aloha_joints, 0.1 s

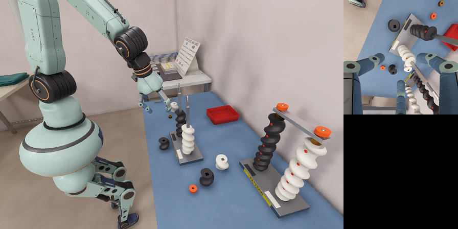R joints 50 6 122 28 40 -53, 305 -282 302, 26 1 -96, 92 -29 25, 70, tips 0 -43 147, 37 21 147, -37 22 147. Torso joints 269. Base. Camera 78 -774 619, 41 72 -56, 84 -53 -7
[0.865, 0.104, 2.125, 0.496, 0.705, -0.918, 0.49, 0.000, -0.043, 0.147, 0.037, 0.021, 0.147, -0.037, 0.022, 0.147, 0.269, 0.000, 0.000, 0.000]

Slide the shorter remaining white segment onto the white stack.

[0.916, 0.226, 1.996, 0.345, 0.766, -0.691, 0.49, 0.000, -0.043, 0.147, 0.037, 0.022, 0.147, -0.037, 0.022, 0.147, 0.269, 0.000, 0.000, 0.000]
